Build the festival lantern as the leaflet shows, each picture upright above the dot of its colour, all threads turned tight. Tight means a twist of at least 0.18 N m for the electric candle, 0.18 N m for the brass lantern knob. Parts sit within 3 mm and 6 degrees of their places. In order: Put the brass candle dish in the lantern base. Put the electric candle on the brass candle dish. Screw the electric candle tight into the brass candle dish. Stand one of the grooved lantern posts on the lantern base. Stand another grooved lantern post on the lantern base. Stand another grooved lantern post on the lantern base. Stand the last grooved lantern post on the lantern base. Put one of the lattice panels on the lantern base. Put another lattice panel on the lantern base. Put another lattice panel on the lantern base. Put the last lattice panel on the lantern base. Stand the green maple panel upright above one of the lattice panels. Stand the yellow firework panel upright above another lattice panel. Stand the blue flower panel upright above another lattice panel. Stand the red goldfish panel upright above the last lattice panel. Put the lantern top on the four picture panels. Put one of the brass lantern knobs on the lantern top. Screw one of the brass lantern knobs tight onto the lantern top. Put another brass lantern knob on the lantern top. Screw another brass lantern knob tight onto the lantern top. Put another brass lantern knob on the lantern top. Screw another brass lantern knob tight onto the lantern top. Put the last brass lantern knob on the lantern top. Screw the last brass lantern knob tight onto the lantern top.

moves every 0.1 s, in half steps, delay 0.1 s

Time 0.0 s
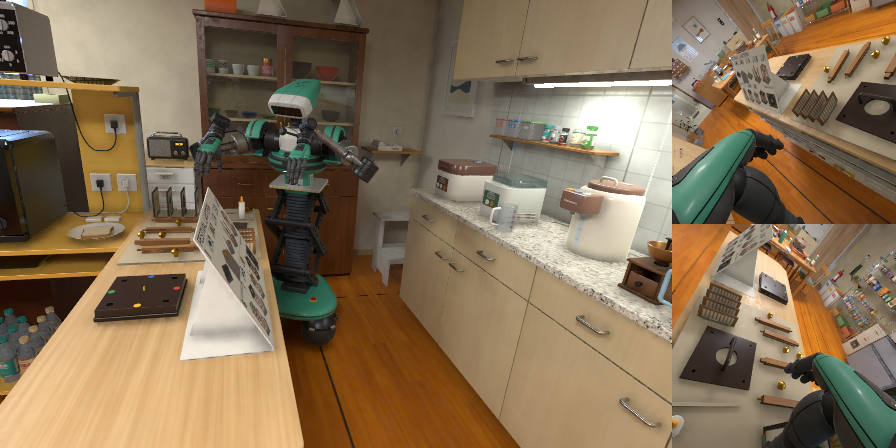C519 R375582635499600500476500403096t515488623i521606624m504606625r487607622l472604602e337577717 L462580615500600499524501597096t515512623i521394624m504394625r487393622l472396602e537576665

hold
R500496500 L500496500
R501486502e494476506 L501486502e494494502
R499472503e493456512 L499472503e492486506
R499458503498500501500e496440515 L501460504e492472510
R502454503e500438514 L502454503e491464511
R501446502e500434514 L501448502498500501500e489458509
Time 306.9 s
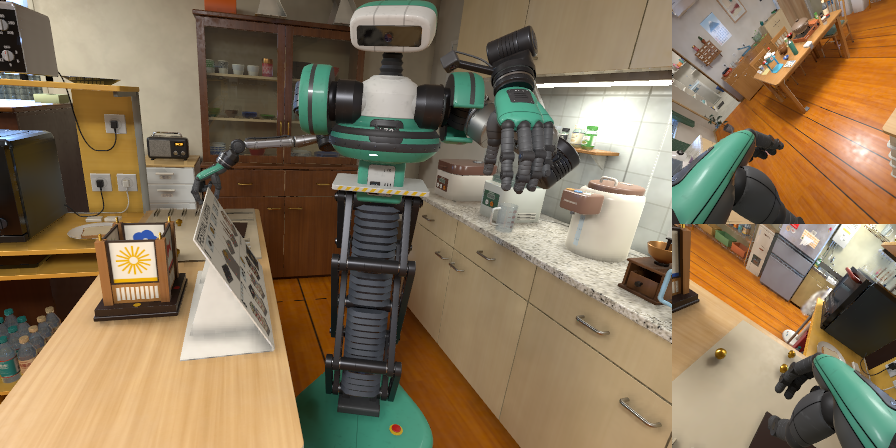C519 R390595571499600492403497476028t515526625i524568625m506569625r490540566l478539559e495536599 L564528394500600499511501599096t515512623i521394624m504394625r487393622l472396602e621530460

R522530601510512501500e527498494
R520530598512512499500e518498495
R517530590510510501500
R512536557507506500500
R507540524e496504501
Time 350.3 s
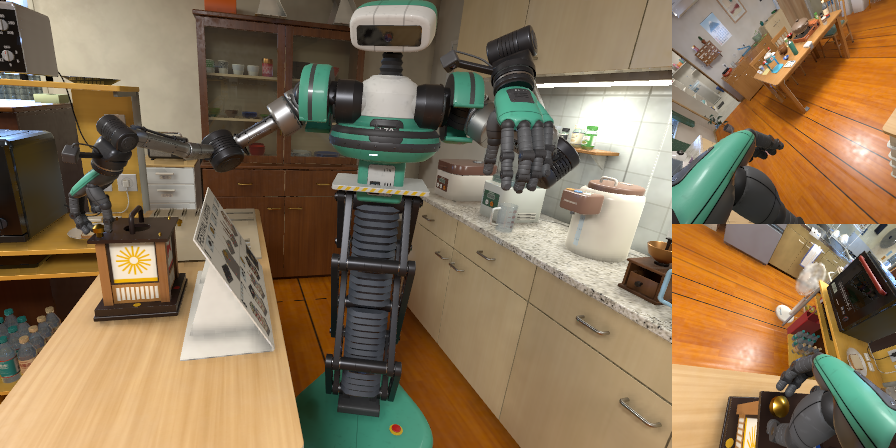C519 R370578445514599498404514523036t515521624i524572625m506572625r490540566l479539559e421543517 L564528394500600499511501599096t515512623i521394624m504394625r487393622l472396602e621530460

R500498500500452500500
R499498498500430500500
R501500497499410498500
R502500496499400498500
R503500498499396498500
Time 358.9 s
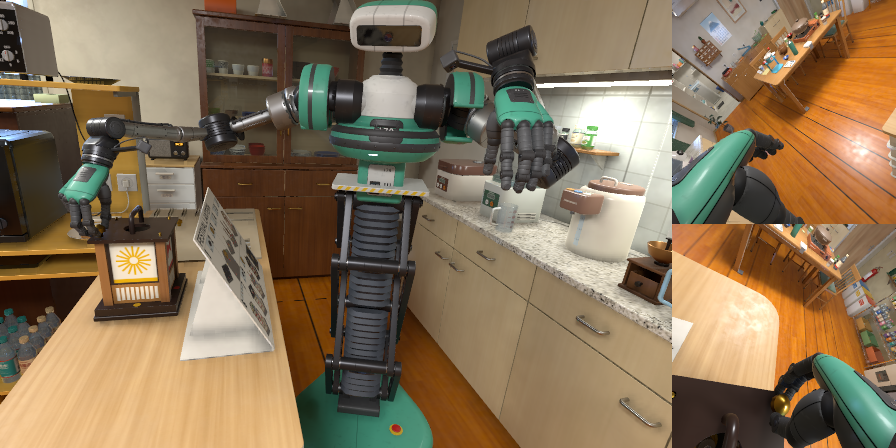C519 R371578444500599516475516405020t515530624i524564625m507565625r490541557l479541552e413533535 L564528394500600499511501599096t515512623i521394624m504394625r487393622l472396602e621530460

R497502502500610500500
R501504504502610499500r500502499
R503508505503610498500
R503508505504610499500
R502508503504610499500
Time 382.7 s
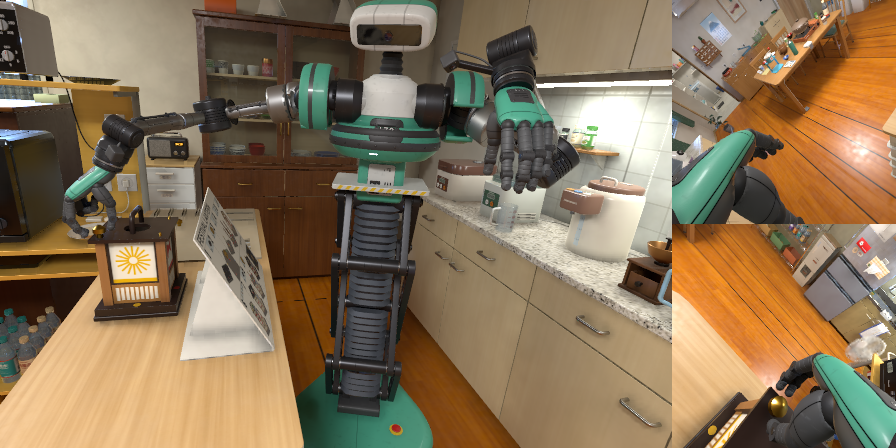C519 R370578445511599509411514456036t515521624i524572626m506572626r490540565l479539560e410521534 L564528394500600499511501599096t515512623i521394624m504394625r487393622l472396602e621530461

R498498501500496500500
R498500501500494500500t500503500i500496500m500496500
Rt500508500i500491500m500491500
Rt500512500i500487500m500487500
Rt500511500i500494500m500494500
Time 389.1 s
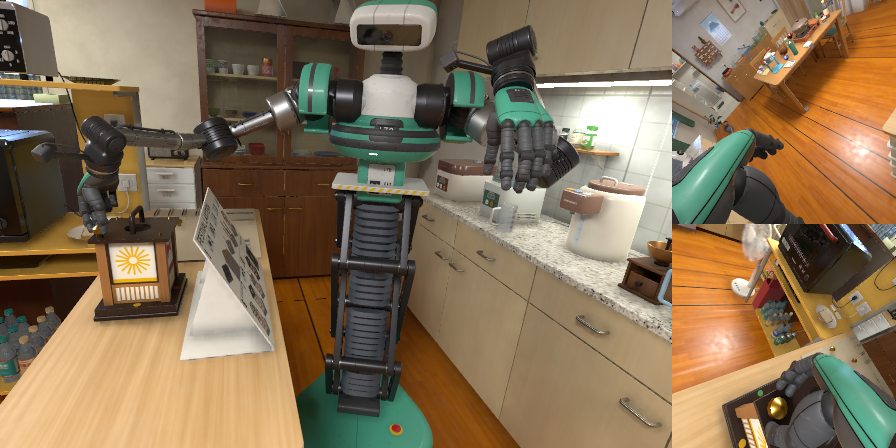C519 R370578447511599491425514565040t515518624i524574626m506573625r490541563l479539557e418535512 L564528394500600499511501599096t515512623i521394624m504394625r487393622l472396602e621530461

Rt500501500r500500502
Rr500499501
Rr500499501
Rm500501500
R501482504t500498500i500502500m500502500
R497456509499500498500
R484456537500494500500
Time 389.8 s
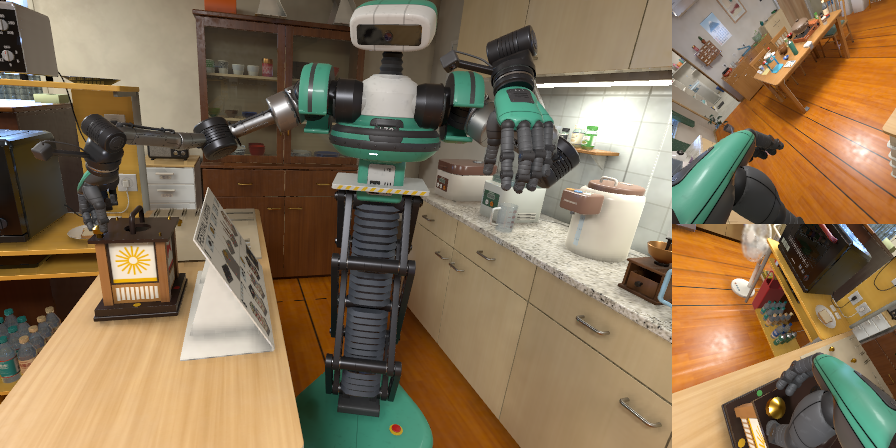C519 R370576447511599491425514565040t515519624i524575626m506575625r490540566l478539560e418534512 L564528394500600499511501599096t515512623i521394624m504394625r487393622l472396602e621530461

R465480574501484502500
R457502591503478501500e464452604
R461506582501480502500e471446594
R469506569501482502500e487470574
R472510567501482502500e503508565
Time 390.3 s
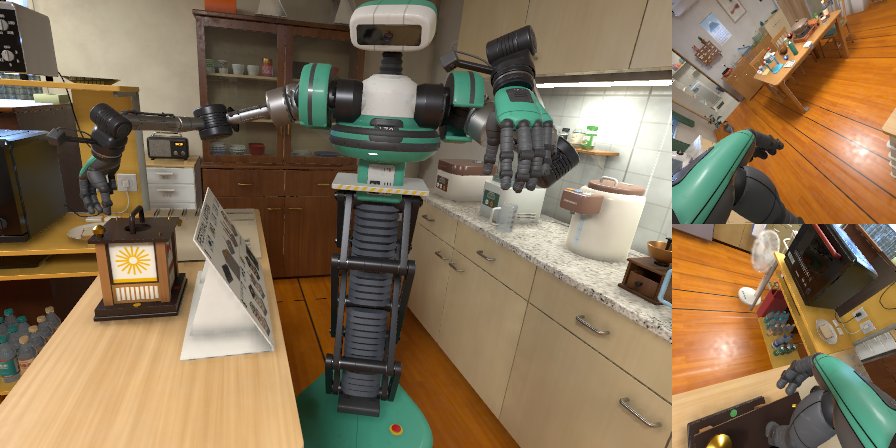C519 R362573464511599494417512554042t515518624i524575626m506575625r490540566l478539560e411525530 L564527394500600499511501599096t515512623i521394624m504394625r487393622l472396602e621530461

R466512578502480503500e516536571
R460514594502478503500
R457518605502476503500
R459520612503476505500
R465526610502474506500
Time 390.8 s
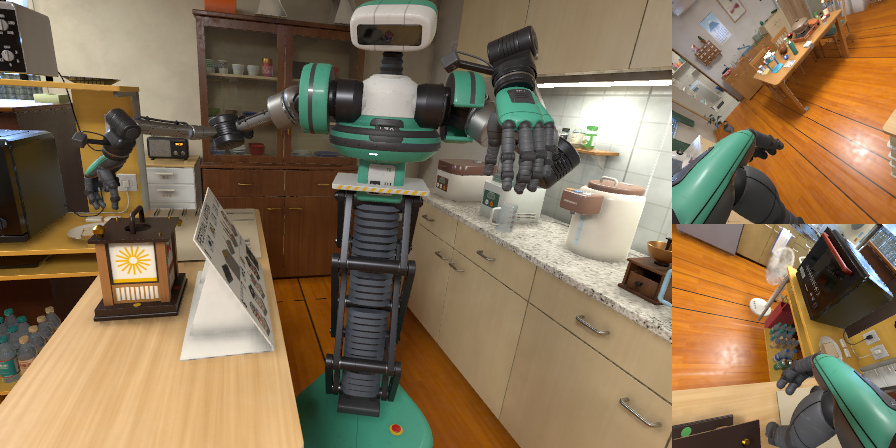C519 R352577488509600498406509534042t515518624i524575626m506575625r490540566l478539560e417535553 L564528394500600500511501599096t515512623i521394624m504394625r487393622l472396602e621530461

R471530608502474506500
R478534608502474506500
R483536608501474504500
R490540608501474504500
R495544607501474504500
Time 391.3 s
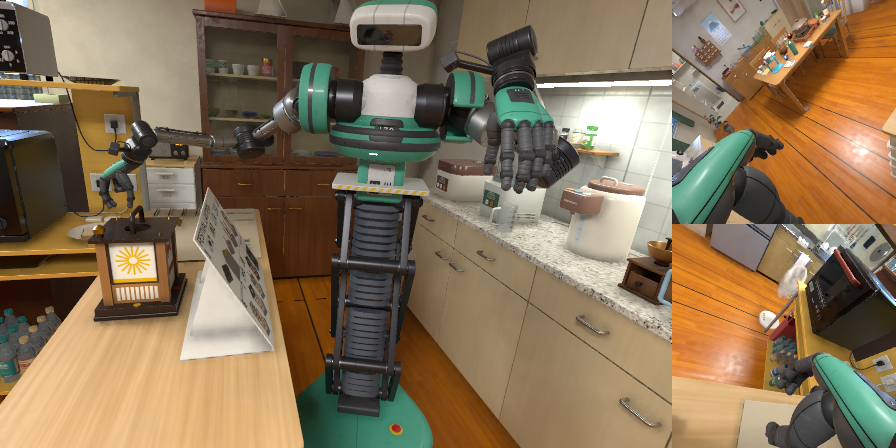C519 R346585516505600500401505510042t515518624i524575626m506575625r490540566l478539560e431543571 L564528394500600499511501599096t515512623i521394624m504394625r487393622l472396602e621530461

R501550605501476504500
R504552603499476506500e563520544
R507552601499476506500e562522535
R509554600501476504500e554514531
R507554601499476503500e548514521
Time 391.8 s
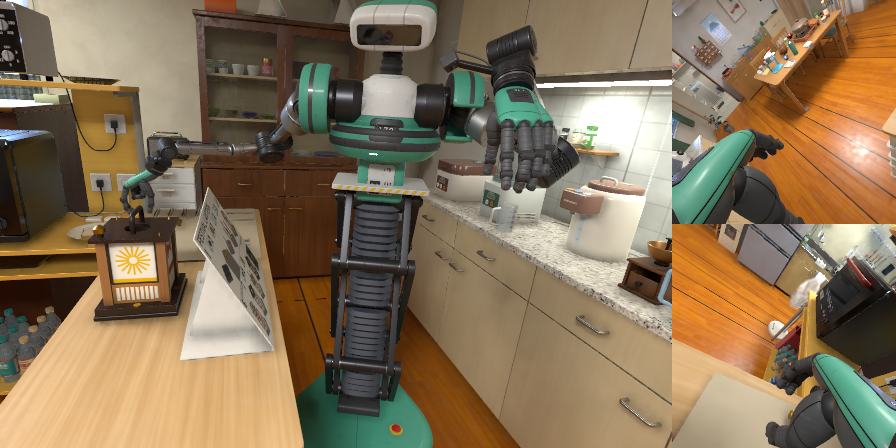C519 R346597540501600501400501491042t515518624i524575626m506575625r490540566l478539560e444547581 L564528394500600499511501599096t515512623i521394624m504394625r487393622l472396602e621530461

R507554601498476504500e542516513
R510554597498476504500
R508554588499480506500
R504550557499486503500
R504544524
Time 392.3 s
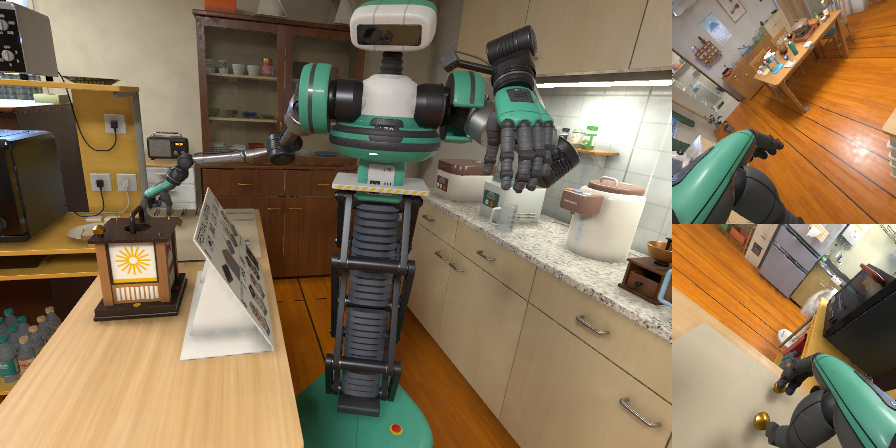C519 R347611564498600500404498472042t515518624i524575626m506575625r490540566l478539560e453549585 L564527394500600499511501599096t515512623i521394624m504394625r487393622l472396602e621530461

R502526503
R500510500
hold
hold
R503522498
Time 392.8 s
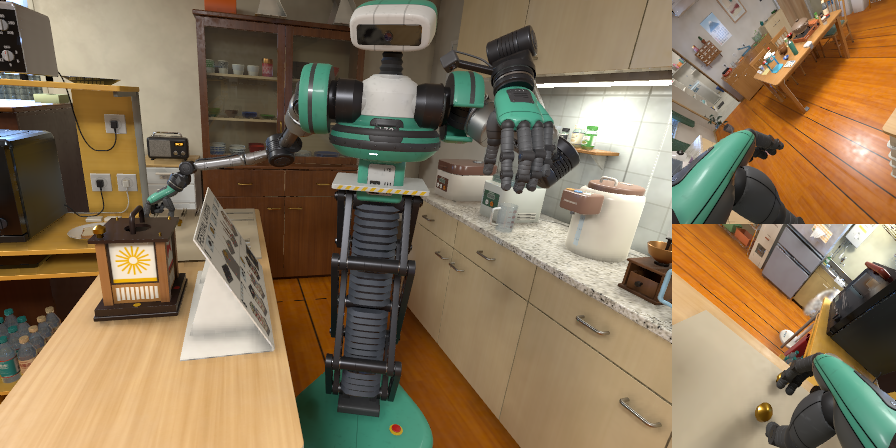C519 R347616565498600500405498470042t515518624i524575626m506575625r490540566l478539560e453550584 L564528394500600499511501599096t515512623i521394624m504394625r487393622l472396602e621530461

R507544496
R507552496
R503544498
R502526499
R500508500
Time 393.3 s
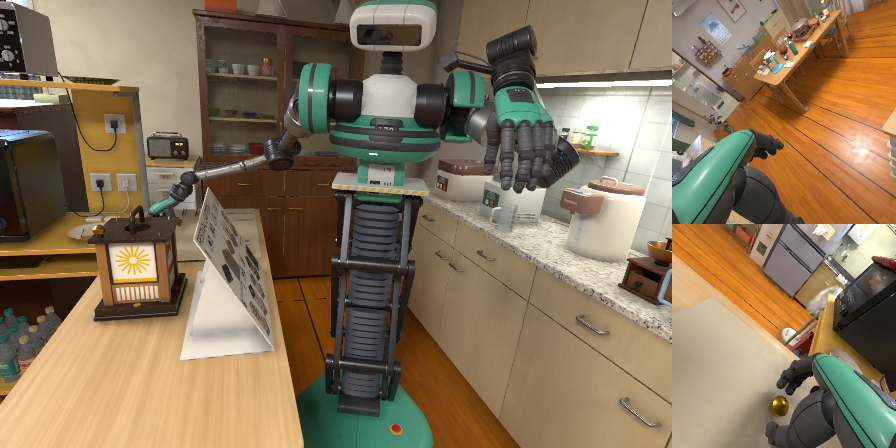C519 R348626565498600500405498470042t515518624i524575626m506575625r490540566l478539560e452553581 L564528394500600499511501599096t515512623i521394624m504394625r487393622l472396602e621530461

hold
hold
R497498499
Rt500503500i500496500m500497500
Rt500505500i500494500m500495500
Rt500505500i500494500m500495500
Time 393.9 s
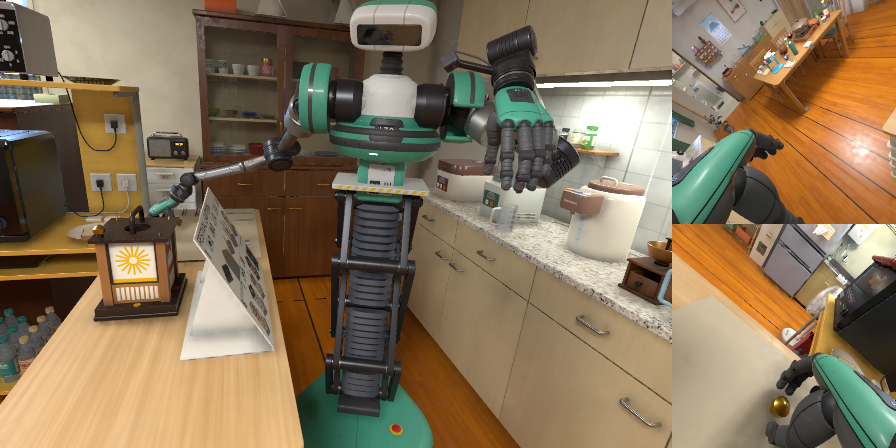C519 R348626565498600500405498470039t515520624i524573626m506574625r490540566l478539560e451553580 L564528394500600499511501599096t515512623i521394624m504394625r487393622l472396602e621530461

Rt500504500i500494500m500495500
Rt500504500i500494500m500495500
Ri500494500m500495500
Rt500504500i500494500m500495500
Rt500504500i500494500m500495500
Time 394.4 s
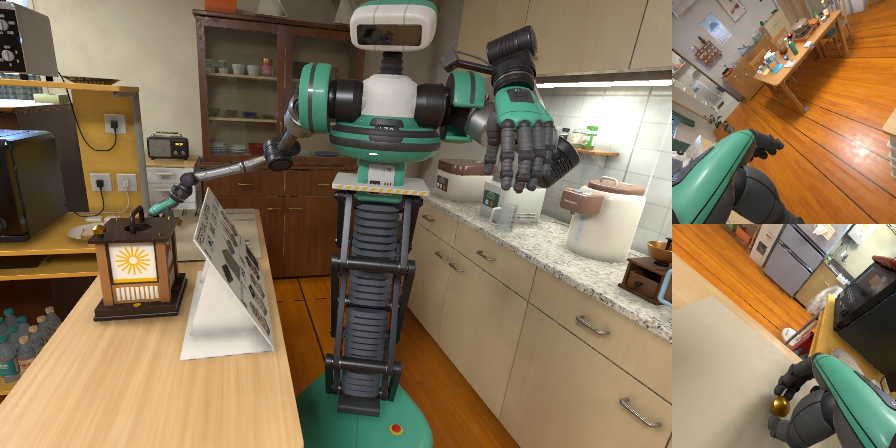C519 R348626565498600500405498470024t515526624i524564626m506566625r490540566l478539560e451553580 L564528394500600499511501599096t515512623i521394624m504394625r487393622l472396602e621530461

Rt500504500i500494500m500495500
Rt500501500i500498500m500499500
R500500500t500506498i499496498m500498498r500501499l500500499
Rt501513496i498494497m500496497r500500497l501500497
R500496500t501516496i498492497m500494497
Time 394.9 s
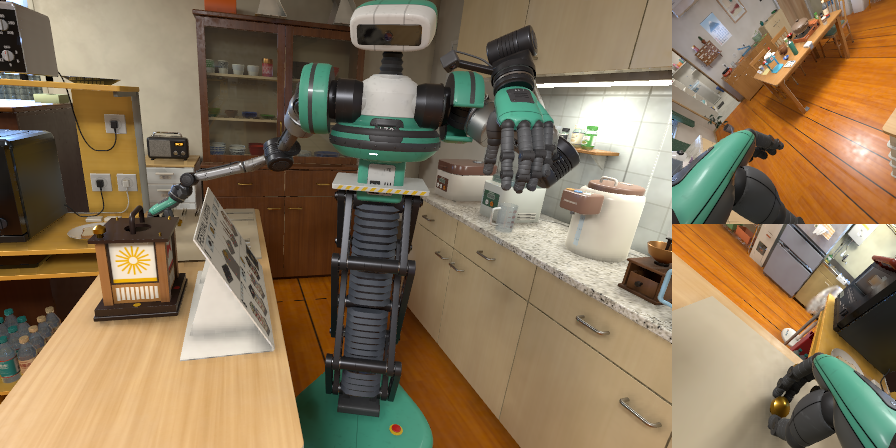C519 R348626565498600500405498470020t515527624i524560626m506563625r490540565l478539559e451553580 L564528394500600499511501599096t515512623i521394624m504394625r487393622l472396602e621530461

R498476501r500500497l501501497
R498454501m500494498r500500497l501501497
R498448501t502513496r500500497
R500458500r500500497l500500498
R500476500
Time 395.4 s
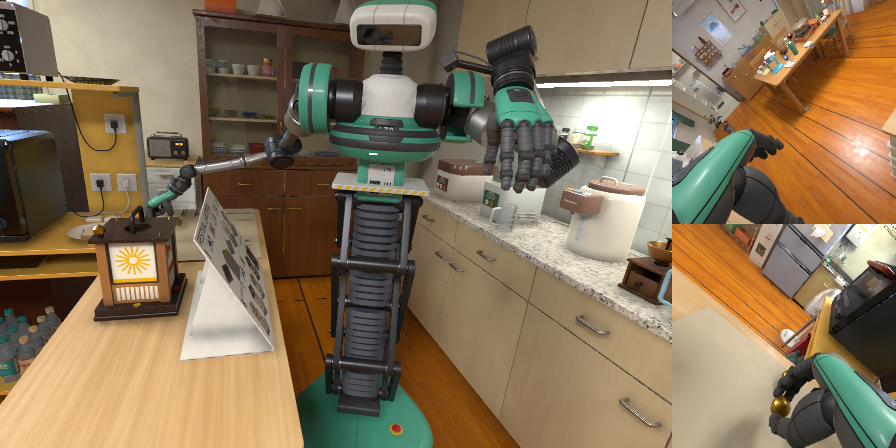C519 R347618565498600501405498470018t515528624i524561626m506563625r490540560l479540554e452551583 L564528394500600499511501599096t515512623i521394624m504394625r487393622l472396602e621530461

R500490500r500501497l500500498
hold
hold
R503480486498494501500t501513497r499501499l500501499
R506462469498486504500
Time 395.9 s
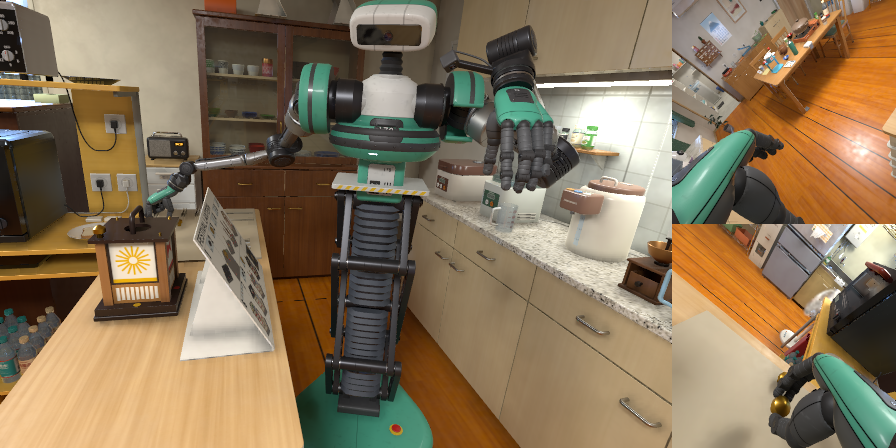C519 R348616565498600500405498470018t515528624i524561626m506563625r491541557l479540552e453550584 L564528394500600499511501599096t515512623i521394624m504394625r487393622l472396602e621530461

R510452447497476507500
R514456431497468507500r500501499l500501499
R513458419496462508500
R515458418494462509500e502514489
R515458418493462507500e501520483
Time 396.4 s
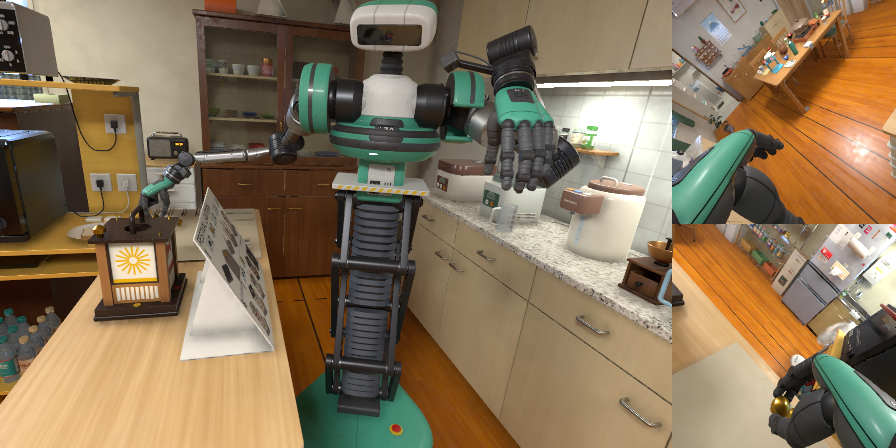C519 R351605549492600497416492447018t515528624i524560626m506563625r490542556l478541551e454548586 L564528394500600499511501599096t515512623i521394624m504394625r487393622l472396602e621530461

R515458418493462507500
R514458421493462507500
R514458421492462506500
R513458419491462504500
R513458419491464504500
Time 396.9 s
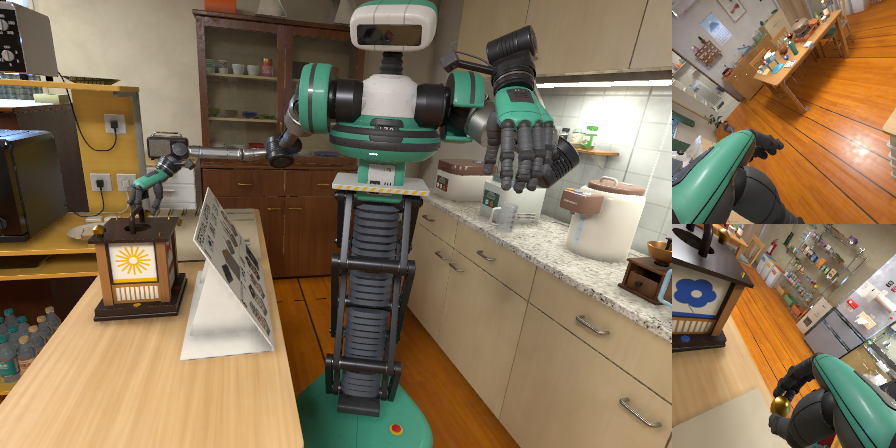C519 R355593526489599487441483421018t515528624i524560626m506563625r490542556l478541551e451551583 L564528394500600499511501599096t515512623i521394624m504394625r487393622l472396602e621530461

R514458421492464506500
R514458421491462504500
R513456419491462504500
R512456420489462502500
R513458419489464502500
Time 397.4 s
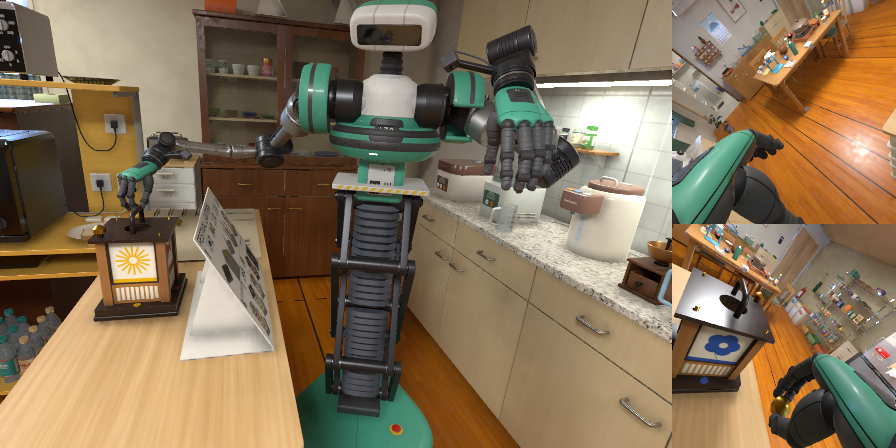C519 R359582505491597476471475408018t515528624i524560626m506563625r490542556l478541551e442550576 L564528394500600499511501599096t515512623i521394624m504394625r487393622l472396602e621530461

R513458419489464502500
R513458419489464502500
R513458422488462501500e449482457
R513460422490462499500
R512466427490466499500
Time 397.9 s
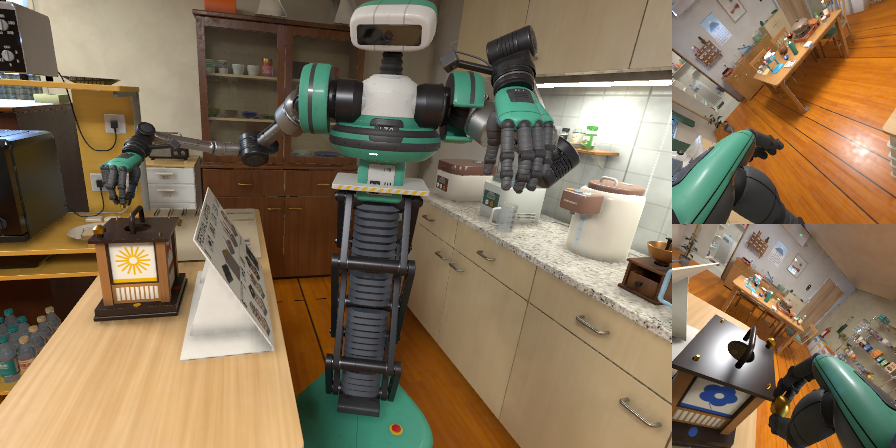C519 R363573486499594467499467406018t515528624i524560626m506563625r490542556l478541551e433548568 L564528394500600499511501599096t515512623i521394624m504394625r487393622l472396602e621530461

R508492451493478500500
R504520478
R501524494500498500500
hold
hold
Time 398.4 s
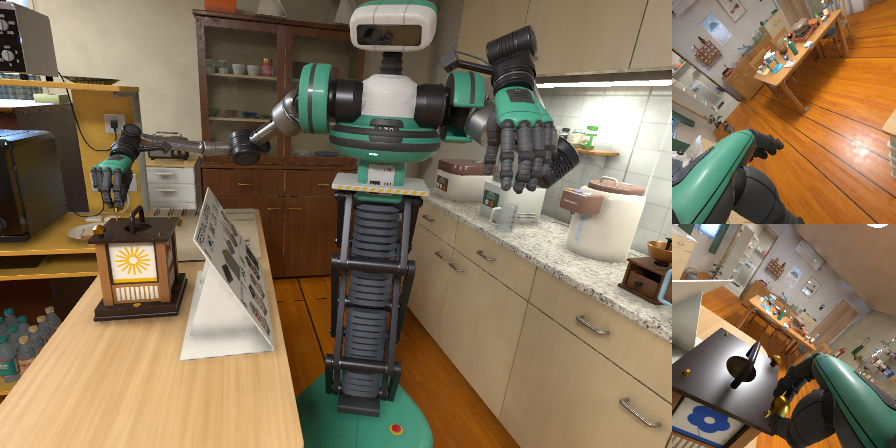C519 R364573477504593464512464407018t515528624i524560626m506562625r490542556l478541551e427546560 L564528394500600499511501599096t515512623i521394624m504394625r487393622l472396602e621530461

hold
R502504499
R502510496
R502512496
R502512499t500514496r500501500
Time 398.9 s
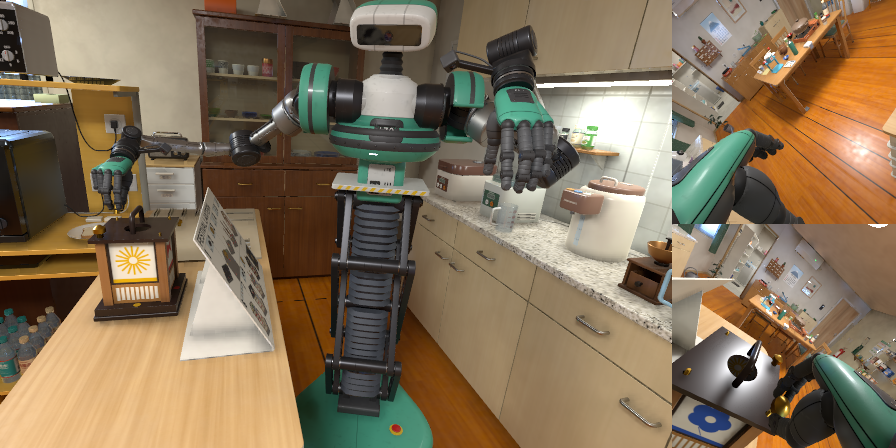C519 R364575477504593464512464407018t515528624i524560626m506562625r490542556l478541551e427547560 L564528394500600499511501599096t515512623i521394624m504394625r487393622l472396602e621530461

R500508500
R500504500
hold
R501500497
R501500494
R501500494502500499500
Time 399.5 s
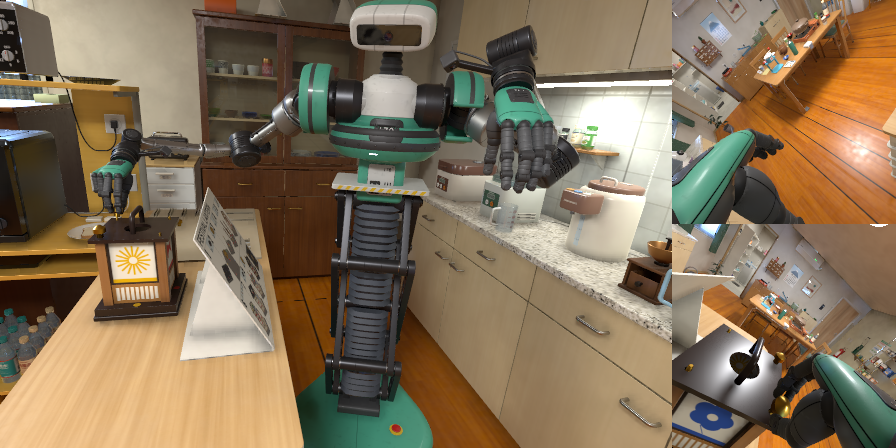C519 R364576476504593464512464407018t514528624i524560626m506563625r490543556l478541551e427547559 L564528394500600499511501599096t515512623i521394624m504394625r487393622l472396602e621530461

R502500492513500501500
R501498490527500504500
R502498489535500506500
R502498489537500504500e468452495
R502500489537500504500e467450491
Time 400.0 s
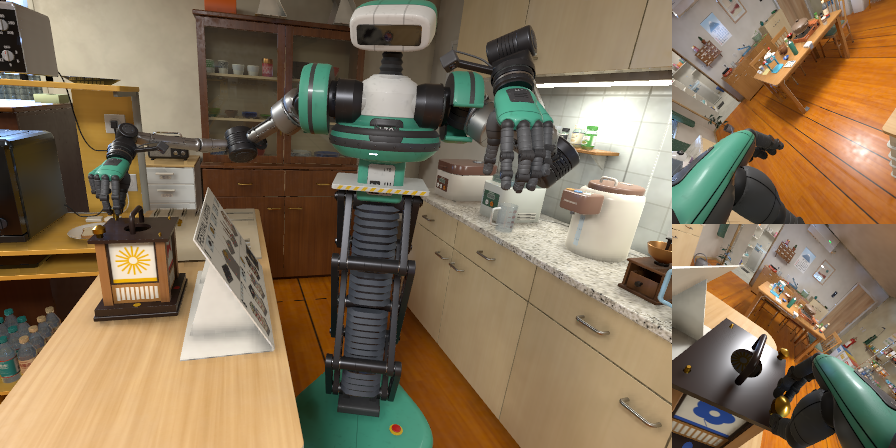C519 R364577475502598479512479403018t514528624i524560626m506563625r490543556l478541551e423542559 L564527394500600499511501599096t515512623i521394624m504394625r487393622l472396602e621530461

R501500490534500504500
R501500494521500503500
R502500499
Rt502514497
hold
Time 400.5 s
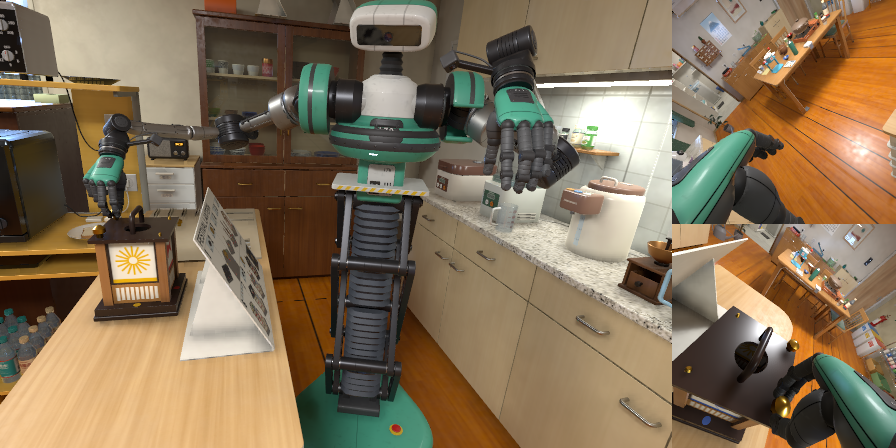C519 R365577474499600502513502401018t514528624i524560626m506563625r490543556l478541551e418534556 L564528394500600499511501599096t515512623i521394624m504394625r487393622l472396602e621530460

R500500500
hold
R499500498500506500500
R499500498500540500500
R498502501498578501500
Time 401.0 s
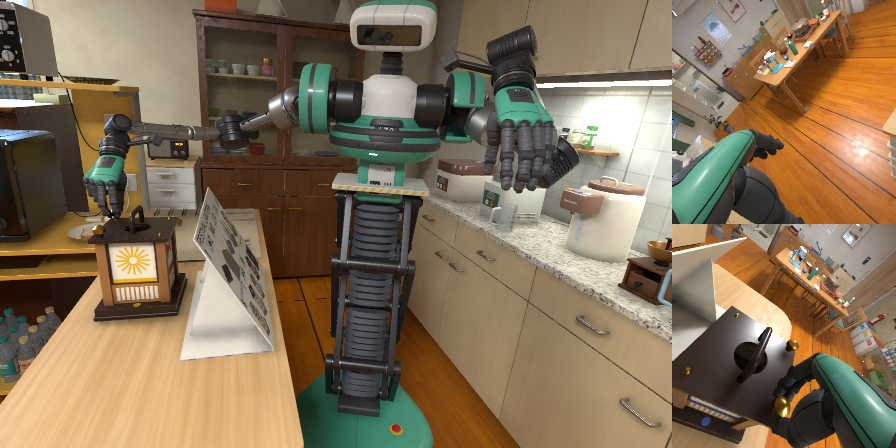C519 R365577474499600501509501400018t514528624i524560626m506563625r490543556l478541551e418534556 L564528394500600499511501599096t515512623i521394624m504394625r487393622l472396602e621530461

R499502503498598501500
R499502503498604501500
R497502499498608501500
R496502498501610502500t503514496
R497502499501612502500
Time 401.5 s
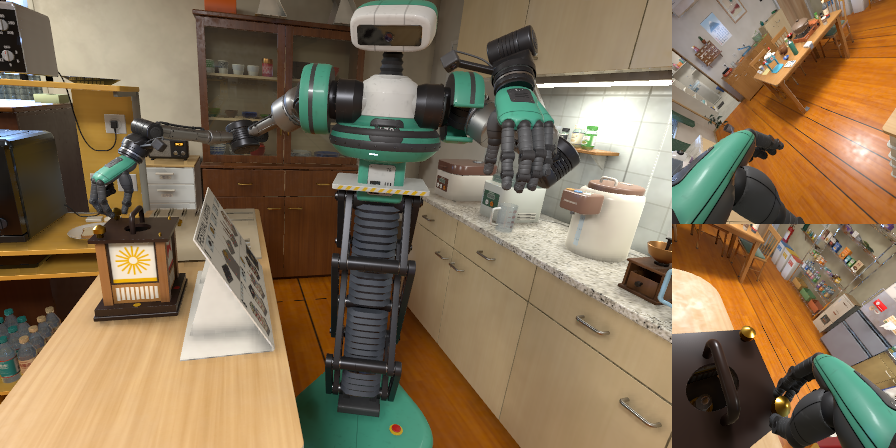C519 R365577474499600500429499430018t514528624i524560626m506563625r490543556l478541551e424538565 L564527394500600499511501599096t515512623i521394624m504394625r487393622l472396602e621530461

R497502499501612502500
R498500501500612500500e468490435
R497502502502612499500
R497502502503612501500
R498500504503608501500e469474410
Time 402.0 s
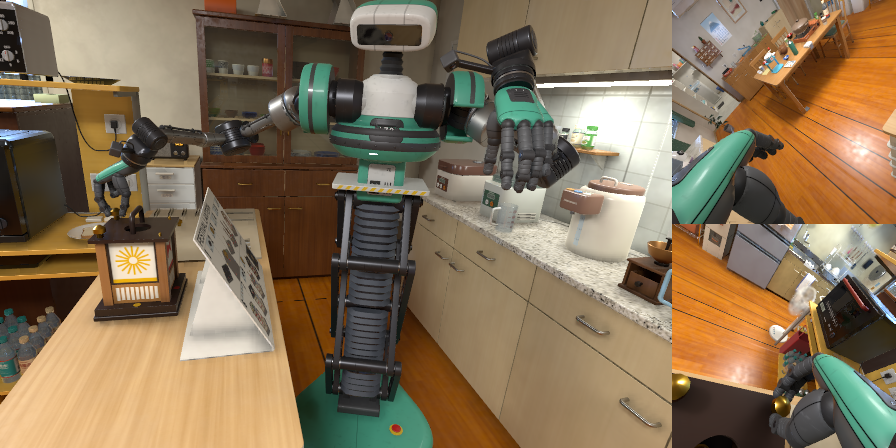C519 R364577474499600499402499520018t515528624i524560626m506563625r490543556l478541551e419538553 L564527394500600499511501599096t515512623i521394624m504394625r487393622l472396602e621530461

R498500504503572501500
R498500504503532501500
hold
hold
R501500502501490497500t502511497i499494498m500495499
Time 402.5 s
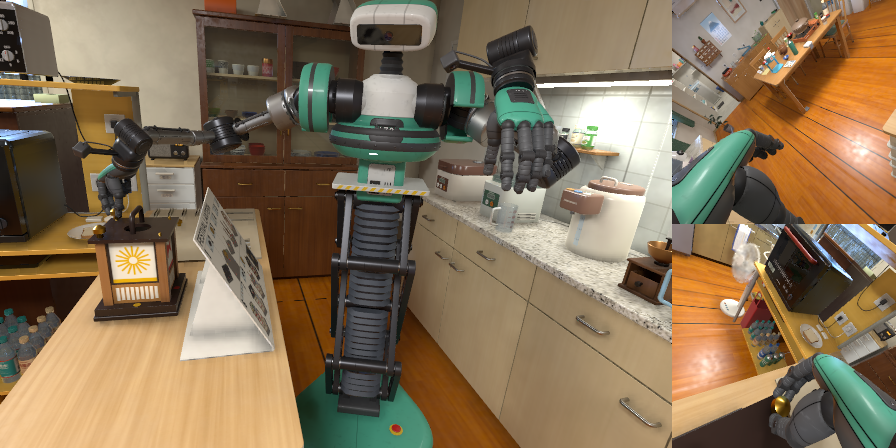C519 R363577475498600500419498559018t515528624i524560626m506563625r490543556l478541551e415535540 L564528394500600499511501599096t515512623i521394624m504394625r487393622l472396602e621530461

R500500500502478499500t501504499i500498499m500498499
R500502500500458500500t499500500i500501500m500501500
R500502500499440498500t499499500i500501500
R500500500499416496500t499498500i500502500m500502500
R499498498500398493500t499498500i500502500m500503500
